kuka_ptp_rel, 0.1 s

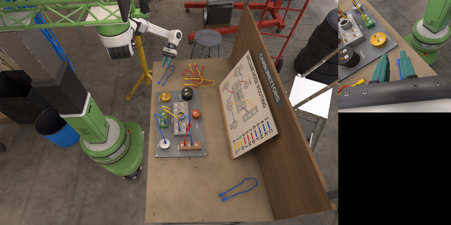R joints -96 76 126 66 -122 -100 -30, 503 295 151, -36 -75 -56, -90 44 0, 26. Torso joints 563. Base. Camera 591 -746 1125, -5 55 -84, 100 0 -7

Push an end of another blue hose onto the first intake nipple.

PTP_REL {A1 0.34, A2 -0.81, A3 0.19, A4 -1.09, A5 0.38, A6 0.19, A7 0.47}
